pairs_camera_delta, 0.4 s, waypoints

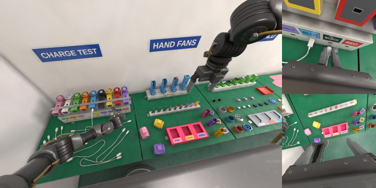R 289 -26 497, 0 65 76, 98 -14 12, 110. L -191 181 884, -13 -2 99, 98 -14 12, 13. Base. Camera 838, 0 -65 -76

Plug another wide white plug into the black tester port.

R: position x=+0 y=+0 z=+0 | L: position x=-2 y=-9 z=+8 rotation rx=-1.5 ry=+0.0 rz=+0.0 grip=-13 | base forward=+0 left=+0 turn_left=+0.0
